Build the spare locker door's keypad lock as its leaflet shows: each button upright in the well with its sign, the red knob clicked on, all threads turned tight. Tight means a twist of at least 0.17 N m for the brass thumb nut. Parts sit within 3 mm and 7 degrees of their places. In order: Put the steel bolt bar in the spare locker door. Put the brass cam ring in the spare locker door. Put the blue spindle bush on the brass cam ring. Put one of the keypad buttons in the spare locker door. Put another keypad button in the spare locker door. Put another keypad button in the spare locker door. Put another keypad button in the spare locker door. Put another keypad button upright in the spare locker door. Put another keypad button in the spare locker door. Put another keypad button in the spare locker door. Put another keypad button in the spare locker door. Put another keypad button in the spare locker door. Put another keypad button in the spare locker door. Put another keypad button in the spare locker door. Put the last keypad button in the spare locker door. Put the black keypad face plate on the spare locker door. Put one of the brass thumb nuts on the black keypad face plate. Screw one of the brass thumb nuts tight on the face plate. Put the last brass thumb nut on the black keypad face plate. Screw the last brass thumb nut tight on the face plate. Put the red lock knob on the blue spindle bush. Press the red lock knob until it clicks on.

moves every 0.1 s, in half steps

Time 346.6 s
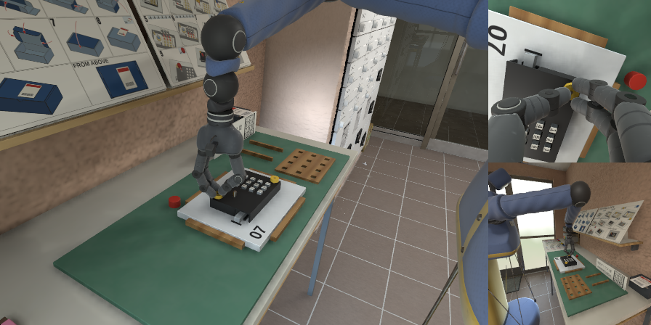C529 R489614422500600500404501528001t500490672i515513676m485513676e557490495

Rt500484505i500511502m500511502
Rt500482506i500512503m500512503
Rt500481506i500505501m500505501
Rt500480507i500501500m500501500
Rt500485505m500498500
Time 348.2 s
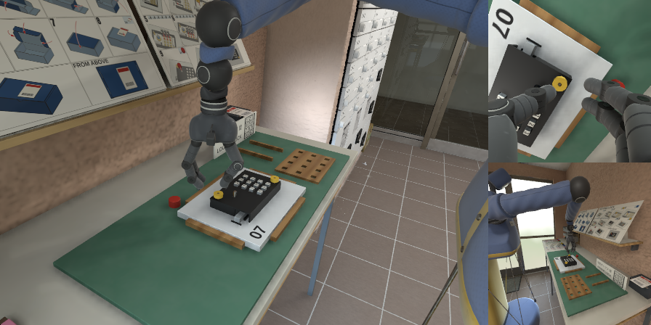C529 R484607423499600500400499500038t500469677i515529678m485529679e557483494

R457490506501434504500
R451492507501426504500e483486484
R449496506503422505500e480484481
R449500506505422505500e476486478
R453502507505426505500e476490478
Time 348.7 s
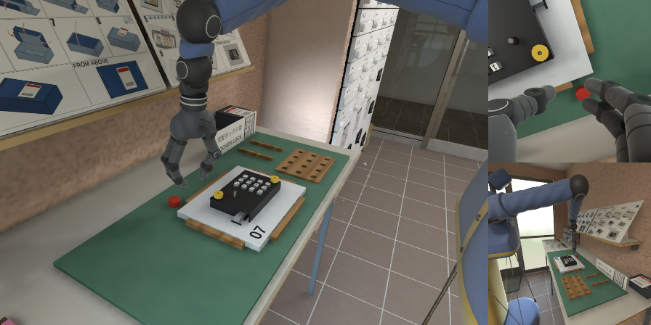C529 R471607425496600500423497436038t500469677i515530678m485529679e551479488

R455506506503430505500e478496480
R457516506503434505500e476502480
R464528506503442503500
R475536502503460503500
R487538501501478502500
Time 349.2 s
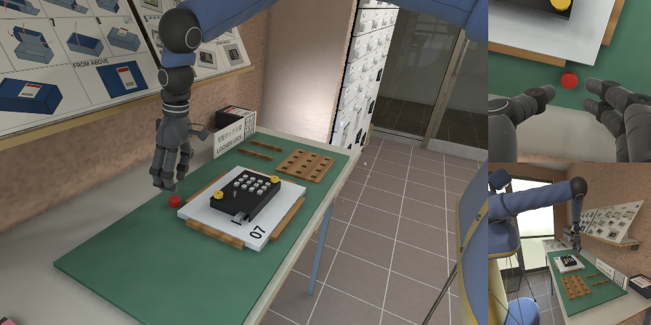C529 R460613427494600500468498405038t500469677i515530678m485529679e545479483

R496528499501490502500
R500516498
R503506497
R501500496
hold
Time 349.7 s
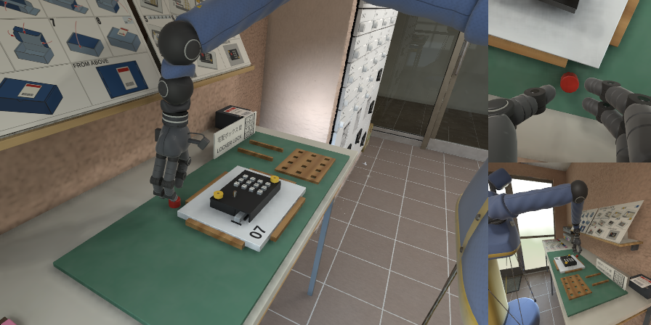C529 R459618428493600500473498404038t500469677i515530678m485529679e544482483

hold
R502508499
R504518499
R504526499e496518501
R502526499e496518501
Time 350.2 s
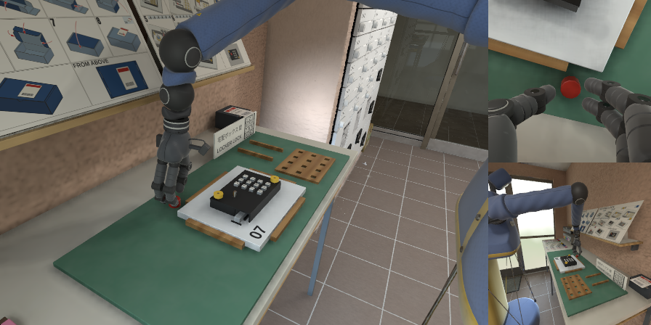C529 R460623428493600500473498404038t500469677i515530678m485529679e543484483

R501522496e492522498
R501516496e494518499
R500508498e500510502
Re498506500
hold
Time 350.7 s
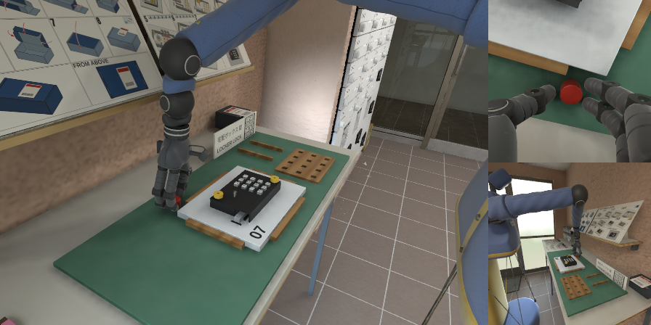C529 R460626428493600500473498404038t500469677i515530678m485529679e543487483

Rt500504500i500495500m500495500
Rt500505500i500494500m500494500
Rt500505500i500494500m500494500
Rt500505500i500494500m500494500
Rt500505500i500494500m500494500
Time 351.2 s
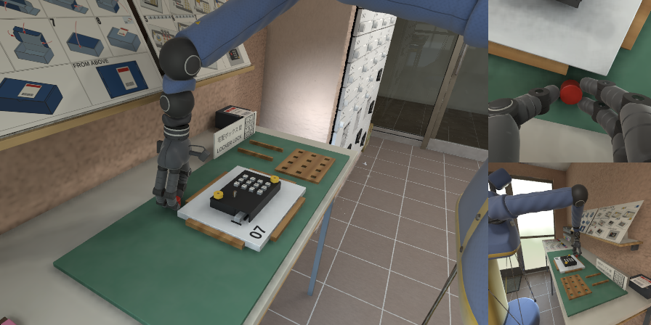C529 R460626428493600500473498404025t500475677i515523679m485522679e543487483

Rt500505500i500494500m500494500
Rt500501499i500498499m500498499
Rt500504498i500496498m500496498
Rt500508497i500494497m500495497
Rt500509497m500494498
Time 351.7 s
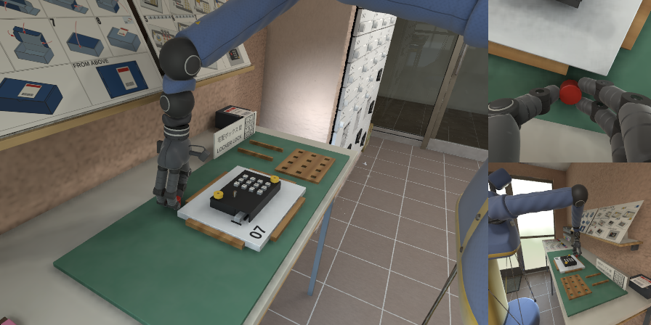C529 R460626428493600500473498404022t500476676i515521678m485520678e543487483

hold
hold
R503482497
R507464496500496500500
R528444494500484500500
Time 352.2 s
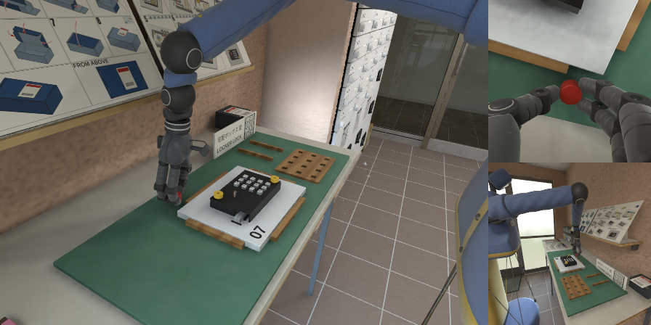C529 R461621428493600500475498403022t500476676i515521678m485520678e544484484

R555434495500468500500e542450522
R581436495500452500500e555442528
R599450491500442498500e562450533
R599464491499442498500e562462533
R586474494499448498500
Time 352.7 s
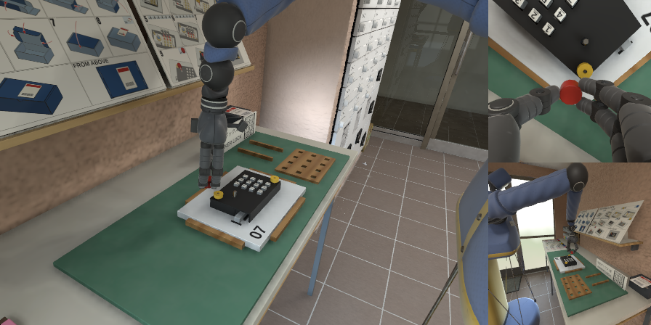C529 R484608426493600497522499402022t500476676i515521678m485520678e559470491

R571484494500458498500
R559488494500466498500
R553496492499468498500
R547502493498472500500
R530512497500484500500e512506509
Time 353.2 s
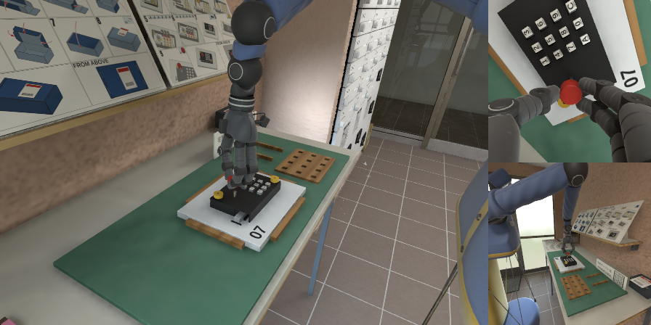C529 R499607425494600495550498414022t500476676i515521678m485520678e569467497

R511516498500494498500
R501510496
hold
hold
hold
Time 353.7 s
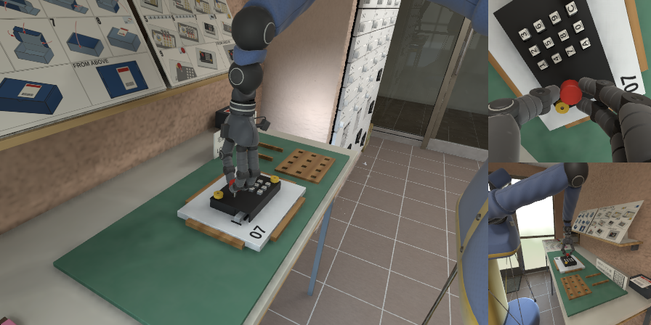C529 R499609425496600495551498414022t500476676i515521678m485520678e568468496

hold
R500502498
R500510498
R501514496
R501516496
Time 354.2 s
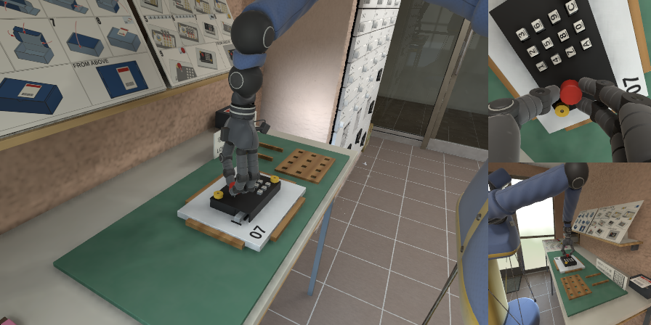C529 R499612425496600495551498414022t500476676i515521678m485520678e567470497

R501514496
R500510498
hold
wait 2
Rt500504499i500497499m500497499
Rt500501500i500499500m500499500
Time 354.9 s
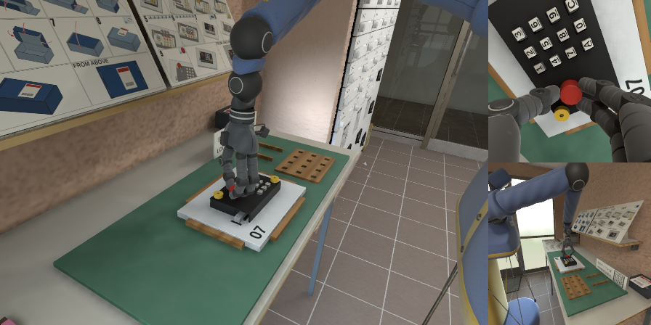C529 R499614425496600495551498414022t500476676i515521678m485520678e566472497

Rt500498500i500501500m500502500
Rt500497500i500503500m500503500
Rt500496500i500504500m500504500
Rt500495500i500506500m500508500
Rt500497500m500506500
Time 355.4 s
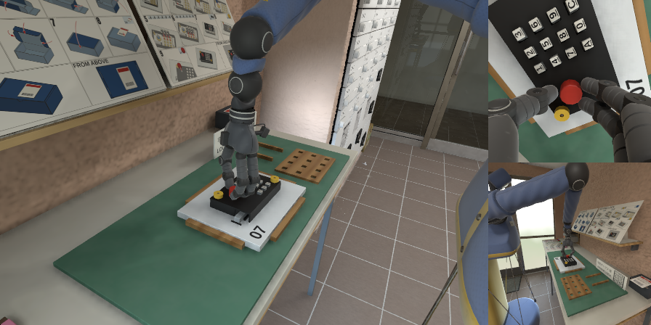C529 R499614425496600495551498414032t500471677i515526678m485525678e566472497

R501498496
hold
hold
R500492498
R500480498
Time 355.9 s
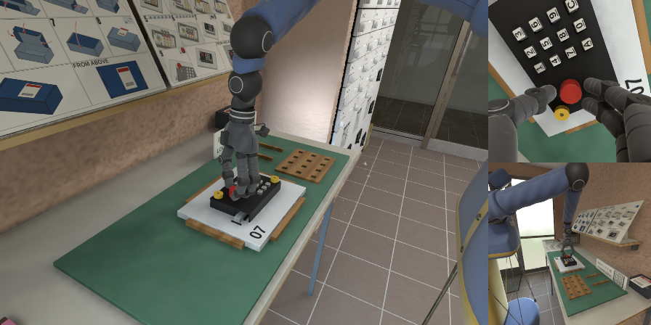C529 R499613425496600495551498414037t500470677i515529678m485529678e567471497

R504470493
R508466485502500499500e498474489
R514474475505500495500
R519490461508500494500
R515504464508498494500
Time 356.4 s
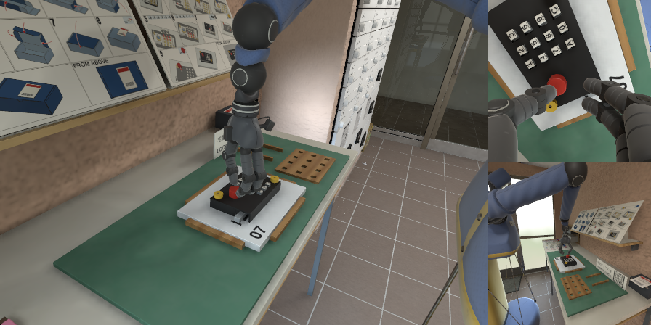C529 R503608419499600499551500414037t500470677i515529678m485529678e563466493

R509512481
R504514493
R502514499
R503518497
R503522495t500499501
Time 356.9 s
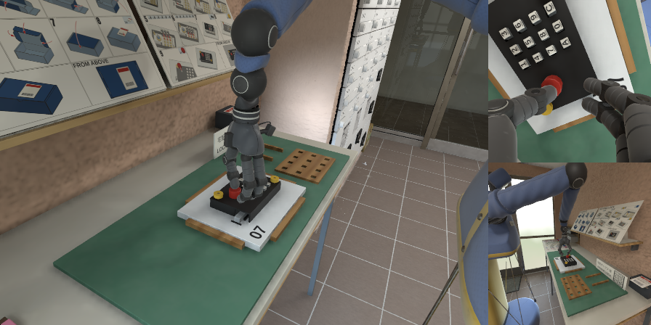C529 R503610418499600501552502414036t500471675i515529678m485529678e559467490

R503524495
R503528497t500498502
R503530497
R503530495t500496503
R504528493493500494500t500495504
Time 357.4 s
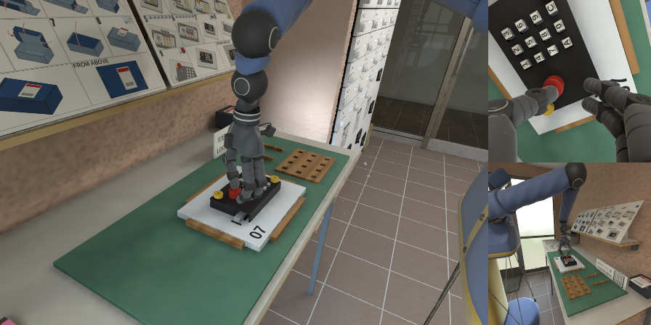C529 R503611419498600503551504414034t500473674i515529678m485529678e558467489

Rt500494505
Rt500494505
R505522495t500493505
R505512495
R502500499t500492504e517504514
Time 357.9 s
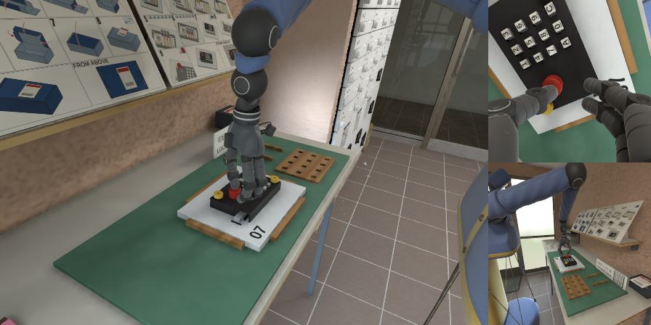C529 R503610418498600503551503414035t500471677i515529678m485529678e558467489

R499488504
R492482515t500492502
R483486529t500499499
R482502531t500504498
R490522518t500505498
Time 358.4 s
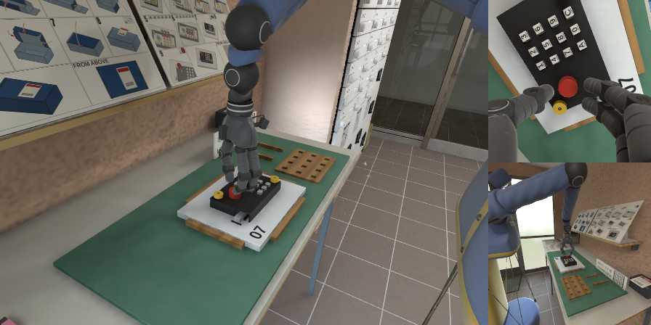C529 R500609425500600500551500414039t500467678i515529678m485529678e562466492

R495528505t500503498
R499524498
R501514496
hold
hold
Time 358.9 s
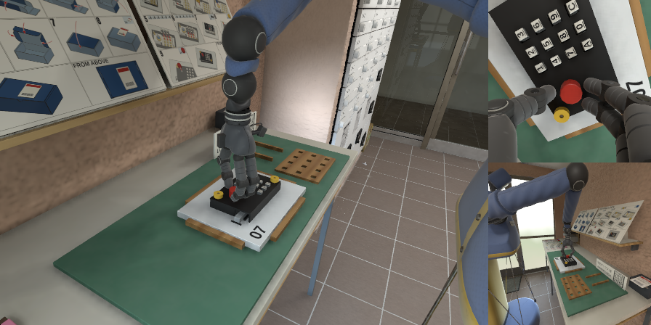C529 R499614425500600500552500414037t500469676i515529678m485529678e561470492

Rt500504500i500495500m500495500
Rt500505500m500494500
Ri500495500
Rt500505500i500495500m500494500
Rt500505500i500495500m500494500
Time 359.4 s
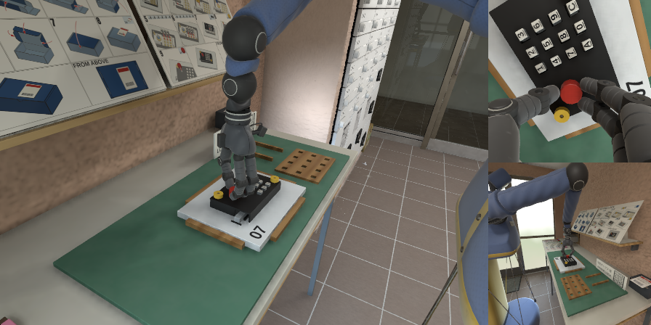C529 R499614425500600500552500414025t500475677i515523678m485522678e561470492

Rt500505500i500494500m500494500
Rt500501499i500498499m500498499
Rt500503499i500498499
Rm500498498
Rt500503499m500498499
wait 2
R500494498
R500492498e500496498
Re500494498
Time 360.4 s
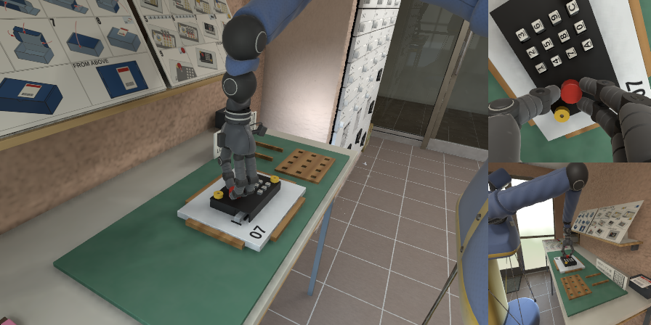C529 R499613425500600500552500414024t500476677i515522679m485522678e561469492

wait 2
Rt500501500i500499500m500499500
Rt500501500i500501500m500500501
Rt500498500i500502500m500502500
Rt500497500i500503500m500503500
Rt500496500i500504500m500504499
Rt500495500i500506500m500506500
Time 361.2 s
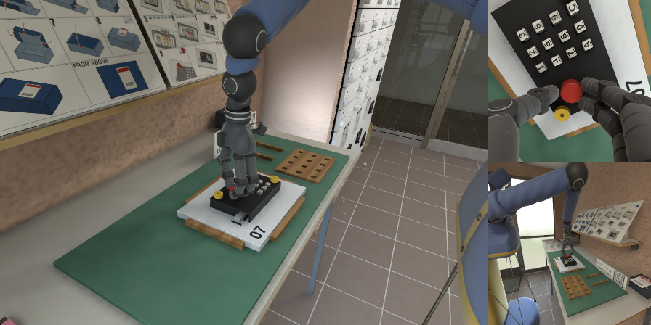C529 R499613425500600500552500414030t500473677i515526679m485525679e561468492

hold
Rm500503500
Ri500501500
hold
R501490496i500499499
R501476496
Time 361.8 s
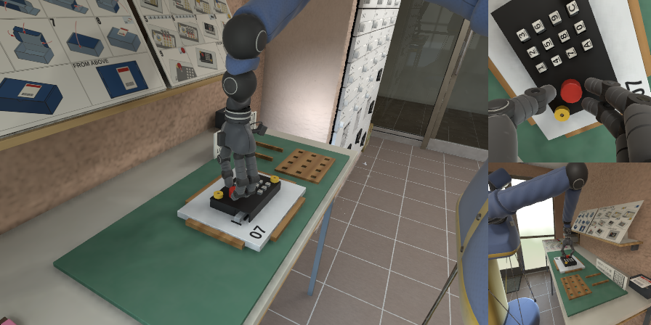C529 R499613425500600500552500414038t500469677i515530679m485529678e561468492

R508454494
R519430488
R531424481t500492500i500508500m500508500e534452502
R541436475t500489500i500512500m500511500
R539456476t500490500i500510500
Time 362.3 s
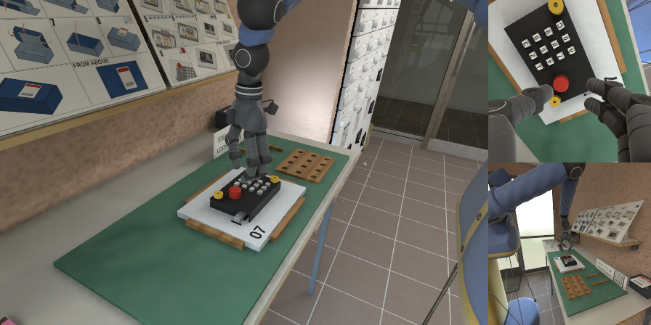C529 R506597422500600500552500414049t500463677i515535678m485535679e568458492

R525472483
R513484489
hold
hold
hold
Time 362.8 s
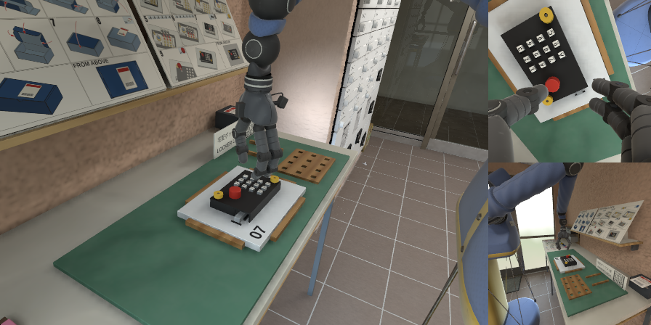C529 R509593420500600500552500414060t500458677i515540678m485540678e570455492

hold
hold
hold
hold
hold
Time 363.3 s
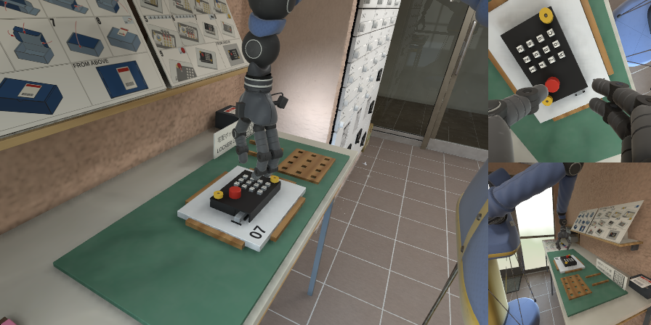C529 R509593420500600500552500414060t500458677i515540678m485540678e570455492

hold
hold
hold
hold
hold
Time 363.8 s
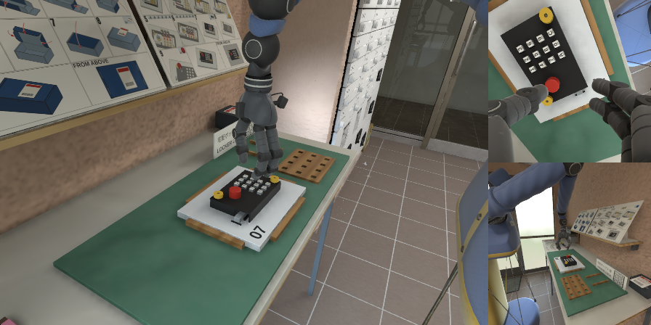C529 R509593420500600500552500414060t500458677i515540678m485540678e570455492

done
